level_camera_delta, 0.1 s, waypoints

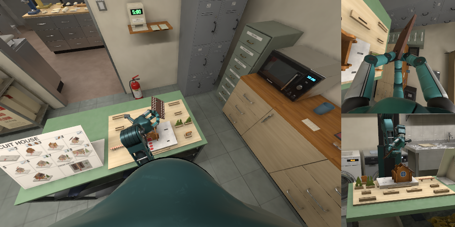R -84 514 365, 45 37 81, 69 -72 -5, 3, tips 0 -15 153, 6 4 152, -6 3 152. Base. Camera 780, 0 81 59, 100 0 0

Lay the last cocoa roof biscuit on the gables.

R500563456487483487497t500510496i490494494m510495494 B500500500
